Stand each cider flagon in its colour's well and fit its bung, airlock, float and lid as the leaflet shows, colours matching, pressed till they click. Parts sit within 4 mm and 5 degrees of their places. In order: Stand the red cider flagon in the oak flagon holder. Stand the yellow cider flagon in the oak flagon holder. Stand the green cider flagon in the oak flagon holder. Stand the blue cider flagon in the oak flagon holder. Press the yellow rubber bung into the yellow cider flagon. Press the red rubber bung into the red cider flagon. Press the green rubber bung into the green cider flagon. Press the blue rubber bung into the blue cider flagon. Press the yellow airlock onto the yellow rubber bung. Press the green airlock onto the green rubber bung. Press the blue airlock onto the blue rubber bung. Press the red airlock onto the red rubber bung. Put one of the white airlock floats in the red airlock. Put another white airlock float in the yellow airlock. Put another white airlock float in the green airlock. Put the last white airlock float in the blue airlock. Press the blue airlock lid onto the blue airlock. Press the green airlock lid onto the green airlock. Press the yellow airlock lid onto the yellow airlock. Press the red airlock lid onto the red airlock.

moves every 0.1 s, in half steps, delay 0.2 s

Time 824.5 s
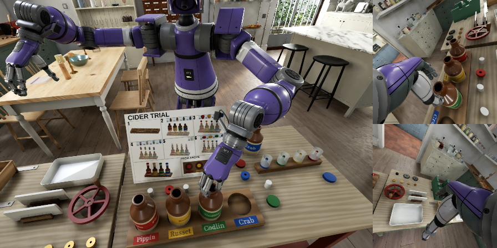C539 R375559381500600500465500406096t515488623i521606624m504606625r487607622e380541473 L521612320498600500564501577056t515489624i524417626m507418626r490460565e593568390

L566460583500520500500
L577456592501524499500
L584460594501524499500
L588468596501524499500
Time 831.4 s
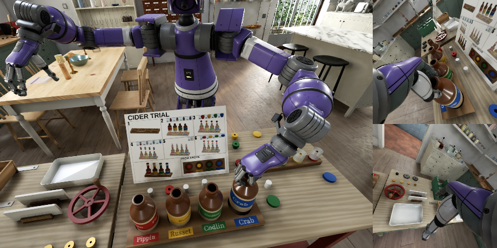C539 R375559381500600500465500406096t515488623i521606624m504606625r487607622e380541473 L548614322500600500595500530028t516475624i525432625m508431625r490457556e601560394

L499508501
L499512501
L500512500499500501500
L500512500t508454476
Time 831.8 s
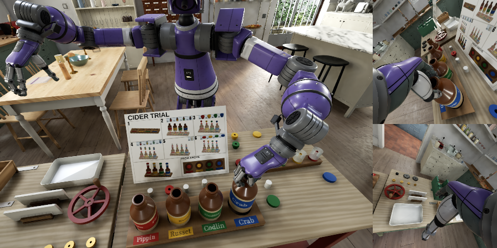C539 R375559381500600500465500406096t515488623i521606624m504606625r487607622e380541473 L548616322500600500595500530028t516475624i525432625m508431625r490457556e600561394

L500514500
L499516501
L499516501
L500506500
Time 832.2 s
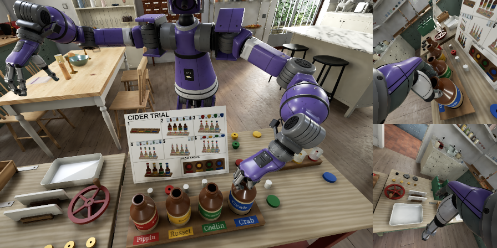C539 R375559381500600500465500406096t515488623i521606624m504606625r487607622e380541473 L548621322500600500595500530028t519475624i525432625m508432625r490457556e600563394

hold
hold
hold
L500496500t503454476
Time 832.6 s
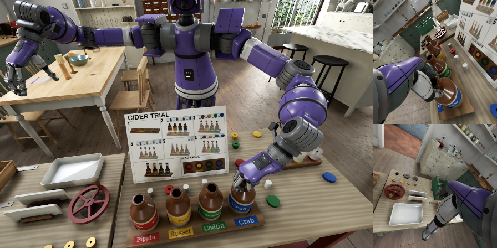C539 R375559381500600500465500406096t515488623i521606624m504606625r487607622e380541473 L548622322500600500595500530028t519475624i525432625m508432625r490457556e600563394

L500504500t502464485i496520493m498518492
L500506500t500487497i498507499m499506498
L500504500t501500500i500499500m501500500
Lt501501500i500499500m501499500
Lt500502500i500499500m501498500
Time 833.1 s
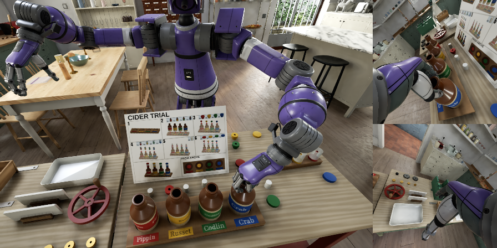C539 R375559381500600500465500406096t515488623i521606624m504606625r487607622e380541473 L548623322499600499595501530031t519476624i525430626m507431626r490457556e599564394

Lt500502500i500499500m500498500
L501500501t499506499i500495499m500495499r500501501
L501488501t498509500i499489499m499489499r500501505
L500474500t497510500i499487500m499488500r500503506
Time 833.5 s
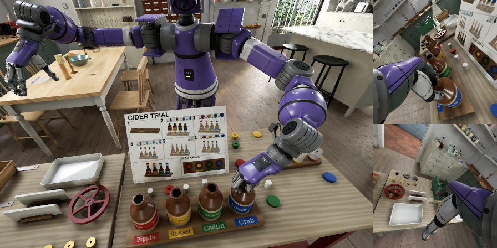C539 R375559381500600500465500406096t515488623i521606624m504606625r487607622e380541473 L548623322500600500595501530037t519480624i526427626m508427626r490457556e599564394

L500456500i499494500m499493500r500502507
L500450500t498498500i499503500m499503500r500501505
L501458507i499506500
L502476520
